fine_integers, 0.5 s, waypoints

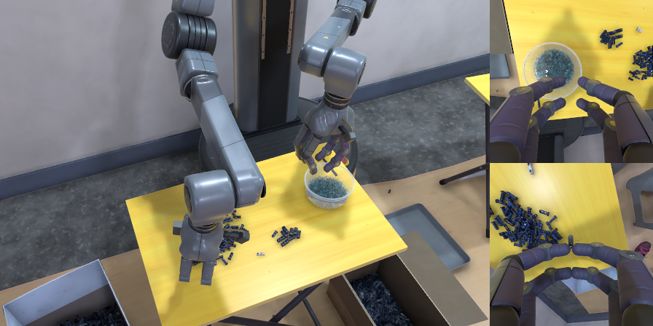R 589 -475 558, -15 -10 -98, 90 -42 -10, 2, tips 22 -10 156, 22 11 155, -22 8 156, -22 -8 156. L 447 -114 608, 3 -16 -99, 1 -99 16, 20, tips 22 20 176, 22 -19 176, -22 -19 176, -22 19 176. Camera 1151 -582 1441, -65 25 -71, 36 93 0
58929,-47534,55835,-26281,-16970,2828,175,2211,-1014,15609,2211,1081,15510,-2211,793,15594,-2211,-790,15593,44716,-11384,60751,29794,122,480,1985,2211,1959,17580,2211,-1946,17602,-2211,-1900,17607,-2211,1898,17607

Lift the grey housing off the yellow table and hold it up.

57154,-44098,59629,-18658,-25684,-1795,0,2211,-618,15433,2211,571,15198,-2211,174,15287,-2211,-172,15285,44502,-21063,62175,24847,333,1511,1982,2211,2016,17561,2211,-1965,17582,-2211,-1923,17598,-2211,1924,17598
